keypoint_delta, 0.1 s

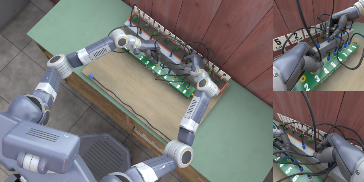R 236 1252 506, -49 81 32, 40 -11 91, 0, tips 20 38 124, 19 55 127, 6 45 63, -10 43 56, -22 42 51. L 109 1282 530, 37 83 -43, -85 11 -51, 0, tips 19 -38 124, 16 -55 126, 6 -44 68, -10 -42 60, -22 -40 54. Base. Camera 1363, 1 96 28, 100 -1 0

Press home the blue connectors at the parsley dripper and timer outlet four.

R499510504501501495501502495t495495500i498505499m500499510r500498505l501498507 L503510499490501497498502501t496504500i500494500m500502504r500501506l500500503
